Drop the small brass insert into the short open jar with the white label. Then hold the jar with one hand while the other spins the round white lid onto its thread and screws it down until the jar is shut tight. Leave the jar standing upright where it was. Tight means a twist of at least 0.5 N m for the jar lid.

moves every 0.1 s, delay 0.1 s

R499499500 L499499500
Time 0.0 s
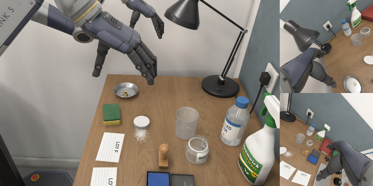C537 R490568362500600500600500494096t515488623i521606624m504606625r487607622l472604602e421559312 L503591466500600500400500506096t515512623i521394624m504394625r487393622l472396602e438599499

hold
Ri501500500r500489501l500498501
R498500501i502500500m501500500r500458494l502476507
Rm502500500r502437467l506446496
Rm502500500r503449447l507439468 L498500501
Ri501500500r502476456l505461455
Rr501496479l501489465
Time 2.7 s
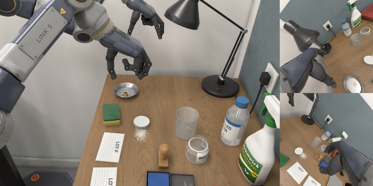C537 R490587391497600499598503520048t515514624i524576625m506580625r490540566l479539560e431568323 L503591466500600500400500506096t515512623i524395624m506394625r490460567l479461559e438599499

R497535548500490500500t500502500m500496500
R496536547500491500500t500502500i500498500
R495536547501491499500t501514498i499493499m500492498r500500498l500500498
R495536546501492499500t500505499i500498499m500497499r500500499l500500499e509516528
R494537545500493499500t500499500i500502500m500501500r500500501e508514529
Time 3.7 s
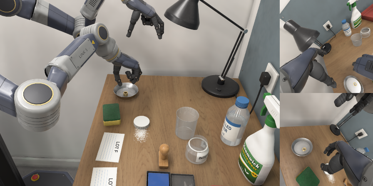C537 R486629443498600498587503549035t515522624i523572625m506572625r490540566l479539560e442585356 L503591466500600500400500506096t515512623i524395624m506394625r490460567l479461559e438599499

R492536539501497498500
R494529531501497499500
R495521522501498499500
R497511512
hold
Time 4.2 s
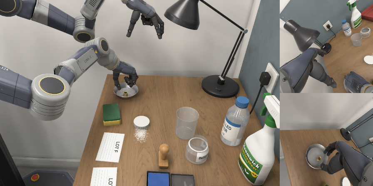C537 R482647463499600499584501555035t515522624i523572625m506572625r490540566l479539560e441592372 L503591466500600500400500506096t515512623i524395624m506394625r490460567l479461559e438599499

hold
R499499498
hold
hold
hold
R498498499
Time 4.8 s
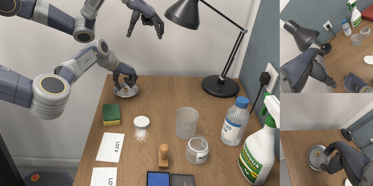C537 R482648464500600499584500555035t515522624i523572625m506572625r490540566l479539560e440593373 L503591466500600500400500506096t515512623i524395624m506394625r490460567l479461559e438599499

hold
hold
R499500500t500501500
R500501509501501500500t500502500
R501503517501503500500t500508499i500497500m500497500r500500498l500500499e500496521
R501509517500503500500t500501500i501500500m501500500r500501500l501500500
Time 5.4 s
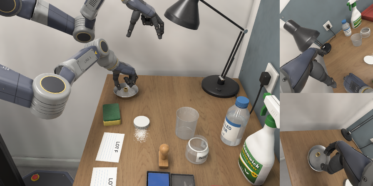C537 R482648465500600500584500554035t515522624i523572625m506572625r490540566l479539560e440593374 L503591466500600500400500506096t515512623i524395624m506394625r490460567l479461559e438599499

R500515512500502499500t500507498i500496499m500496499r500500499l500500499
R499517506t500498500i500498500m500498500r500500501l500500501
R499514501t500503500m500498500r500500499l500500499
R499508498500500500500t500499502m500499501r500500501l500500501
R499503498t500508501i500491500m500490500
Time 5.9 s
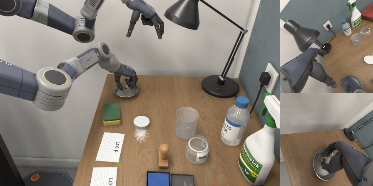C537 R483655472500600500586500551027t515527623i524569625m506569625r490540566l479539559e438594382 L503591466500600500400500506096t515512623i524395624m506394625r490460567l479461559e438599499

Rt500509500i500489500m500489500
Rt500505500i500490500m500495500
Rt500501500i500499500
Rt501509497i499498498m500497498r500500499l501500499
R499498499t502517494i498495497m500493497r500500497l501500497
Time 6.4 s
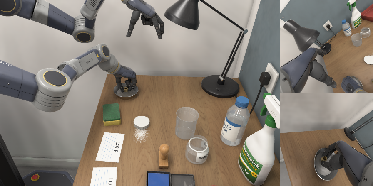C537 R483656471500600500586500551015t515531625i524561626m506561626r490540566l478539560e438594382 L503591466500600500400500506096t515512623i524395624m506394625r490460567l479461559e438599499

R499488499t501515495
R500476497500501500500i499492498r500500497l501500497
R506471487501503501500t501512496r500500497l501500497e508488488
R513472475501505501500r500500497
R521474464501508501500t501513495m499493497r500500497l500500498
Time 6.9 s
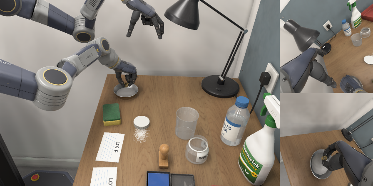C537 R484648469500600500587500549012t515534624i524562625m507561625r490540562l479539556e440591379 L503591466500600500400500506096t515512623i524395624m506394625r490460567l479461559e438599499

R525476457501510502500r500500497l500500498
R528477454501511502500t501515495i498492497m499492497l500500498e504490472
R528478454501510502500i498491497r500501497l500501498
R528481453501510501500t501515495
R528484453502511501500t501516495l500501499
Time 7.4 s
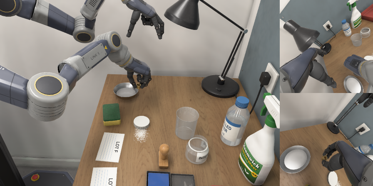C537 R499635447497600503594502533011t515534624i524562625m506560625r491540558l479540553e443587364 L503591466500600500400500506096t515512623i524395624m506394625r490460567l479461559e438599499

R530486453502511501500r499501499l500501499e499493479
R531489452501511500500e499492482
R531492452501512500500t502517494i498490497r499502499l500501499e499493485
R531495453501512500500t502518494
R532497453501511499500m500492497
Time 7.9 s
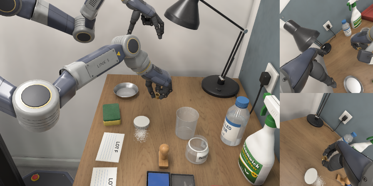C537 R516629421496600507599503512011t515534624i524562625m506560625r490541556l478541551e442584352 L503591466500600500400500506096t515512623i524395624m506394625r490460567l479461559e438599499

R532500453501511499500
R533503453501511499500
R532506455501511499500
R530507459500510498500
R527508463500509498500
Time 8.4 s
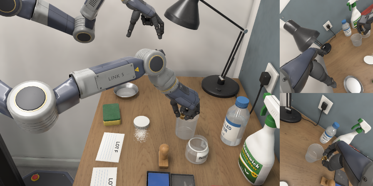C537 R535630395499600510600502491011t515535624i523562625m506560625r490542556l478542551e442582350 L503591466500600500400500506096t515512623i524395624m506394625r490460567l479461559e438599499

R520506472500507498500
R512504482499505498500
R505501492
R500499498500501499500
hold
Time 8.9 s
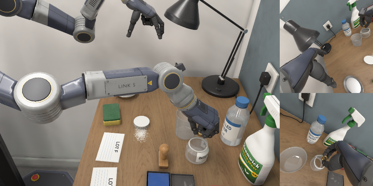C537 R545633382502600509598500479011t515535624i523562625m506560625r490542556l478542551e444580355 L503591466500600500400500506096t515512623i524395624m506394625r490460567l479461559e438599499

hold
hold
Rt501517494i499489496m500492496
hold
hold
hold
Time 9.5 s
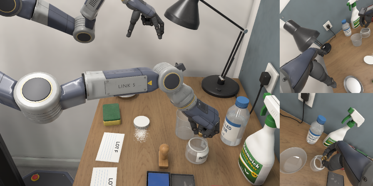C537 R546633382502600509598500479011t515535624i524561625m506560625r490542556l478542551e444580355 L503591466500600500400500506096t515512623i524395624m506394625r490460567l479461559e438599499

R497509499
R496517498t501513496i498492498m500494498e501504504
R496512498t500505499i499497499m500498499
R498503498500500500500t500499500i500501500m500501500
R498499499t500498500i500502500m500502500
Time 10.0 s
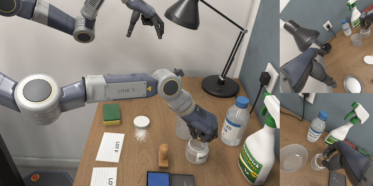C537 R545638381502600509598500479012t515534624i524562625m506560625r490542556l478542551e443581355 L503591466500600500400500506096t515512623i524395624m506394625r490460567l479461559e438599499

Rt500497500i500503500m500503500
Rt500496500i500504500m500504500
Rt500488500i500512500m500512500r500500503l500498504
Rt500481500i500519500m500519500r500499504l500499503
Rt500476500i500523500m500524500r500498507l501498506
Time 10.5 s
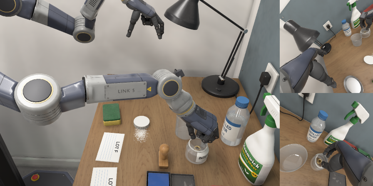C537 R545638381502600509598500479024t515528624i524568625m506566625r490542557l478541551e443581355 L503591466500600500400500506096t515512623i524395624m506394625r490460567l479461559e438599499

Ri499515500r500499504l501499504
Rm501509500r500501504l500500503
Rr500500502l500500502
Rr500499503
hold
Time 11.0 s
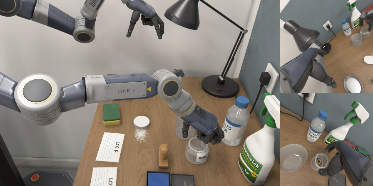C537 R545638381502600509598500479071t515504624i524590626m506590625r490541564l478540558e443581355 L503591466500600500400500506096t515512623i524395624m506394625r490460567l479461559e438599499

Rl501500501
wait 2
R498508500
R498516500t500504500i500497500m500496500
R498512500t500512500i500489500m500488500
R498504500i500489500m500488500
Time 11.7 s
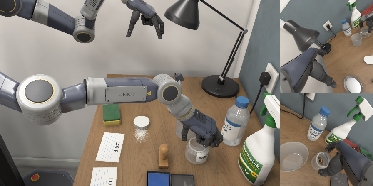C537 R545643381502600509598500479067t515505624i523588626m507588625r490540566l479539559e443583357 L503591466500600500400500506096t515512623i524395624m506394625r490460567l479461559e438599499

Rt500511500i500489500m500488500
Rt500509500i500495500m500495500
Rt500499500i500499500m500499500
Rt501516498i499493499m499492498r500500498l500500499
R498497499t503532492i499484497m499484495r500500497l500500497 L498500499t500496501i500503501m500504500
R498485499t504543486i498479495m499479493 L496503495498500499500t500492502i500507502r500499499
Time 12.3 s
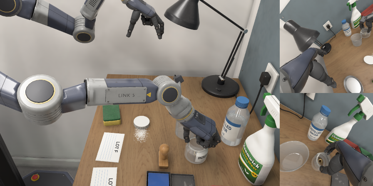C537 R545643381502600509598500479048t515514625i523578626m506578626r490540565l479539559e443583357 L503591466500600500400500506096t515512623i524395624m506394625r490460567l479461559e438599499

R497471500500499500500i498479495m500479493r500500497l501500497 L493507490495501498500t500498501i500503501
R493461501500495500500t504543485i498475494m500476492r500500497l501501498 L489511485492501498500
R487458503500489500500l501501498 L486515481490501498500t500502500
R478465504501480500500t504541486i498476494m499477492r500500497l500500498e493495471 L485518477488502497500
R471473506501472501500t504538488i497479495m499479493l500500498 L484521474487501497500
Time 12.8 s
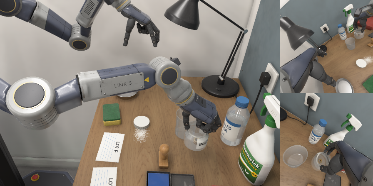C537 R542626382501600509600500491046t514516625i525577626m507577625r490540561l479540554e442580350 L499597458503599486400504507096t515509624i524398626m506398625r490460566l479461559e433607497

R468480506500469501500t504534491i497481496m499482495r500501497l500500498 L483522472486500497500
R467485506501468501500t503530492i497483496m500484495l500501498 L483523471485500498500
R468489505501467501500t503528493i498485497m500485496r500501498 L484524471485499499500
R469493504501467500500t503526494r500501498l500501499 L485525471485497499500
R469497502501467500500t503528494l500501499e495504493 L486525472485496499500
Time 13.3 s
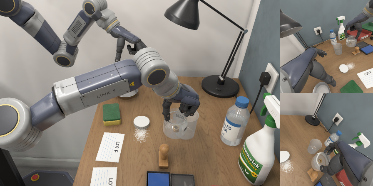C537 R525617385495600508587501549047t515515624i524577625m506577625r490541557l478541552e436582336 L490610441508591460401510504096t515509624i524398626m506398625r490460566l479461559e417623489

R469501500500467501500t503532492i498483497m500484495r500501499e497502496 L486525471485495499500
R469505499500467501500t503534491m500483495r500502499e498503499 L487525470484494499500
R469510498501467501500t503535490i498482496e499504501 L488525471484492500500
R470514496501468501500t503536490i498481496m499482495 L489526471484490500500
R471518495500468500500 L489527470484488500500
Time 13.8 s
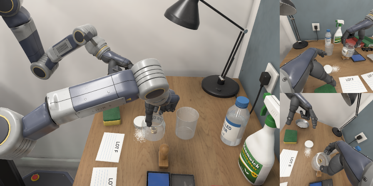C537 R508620384491600504542500591046t515515624i524577625m507577625r490543556l478542551e433585333 L484623424515576436401510489096t515509624i524398626m506398625r490460566l479461559e394634481

R471522494500468500500 L490526471484487500500
R472525493500468501500t503535490 L491524473484487499500
R476524493500472501500 L492522475485486499500
R480523494500478501500t503534491i497482496m500483495 L493520477486486499500
R487522496500487500500 L494517480488489498500
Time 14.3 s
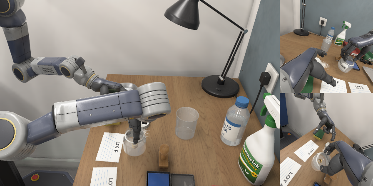C537 R494632380491600499487500599046t515515624i524577625m506577625r490543556l478542551e433589335 L480636408534555423407504462096t515509624i524398626m506398625r490460566l479461559e376636477

R494520499500494500500 L495513484491491498500
R497518500 L496509488493493499500
R499515501t502525495i499487498m500487497e501501503 L498506493495495499500
R499509501t501509499i500495499m500496499 L499503497497497499500
Rt500499500i500501500m500501500
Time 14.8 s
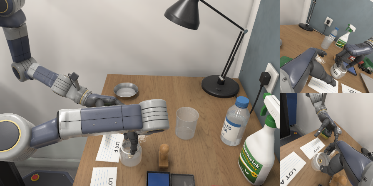C537 R492643379490600498478500598047t515515624i524577626m506577626r490543556l478542551e432592337 L479642400545543422413500450096t515509624i524398626m506398625r490460566l479461559e375636478

Rt500498500i500502500m500502500
R499500500t500497500i499503500m500503500 L499499501
Rt500497500i500504500m500504500
Rt500492500i500510500m500510500r500498504l500498504
Rt500494500i500507500m500507500l500499503
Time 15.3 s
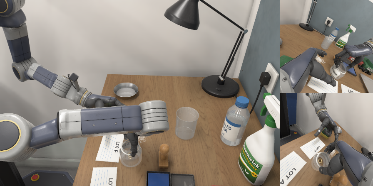C537 R492643379490600498478500598056t515510624i524581625m506581626r490543556l478542551e432592337 L479642400546542422414500450096t515509624i524398626m506398625r490460566l479461559e375636478

Rt500497500r500498507l501498506
Rr500500504l501500503 L498499501
Rr500500502l500500503
Rr500500502l500500502
L499499501
hold
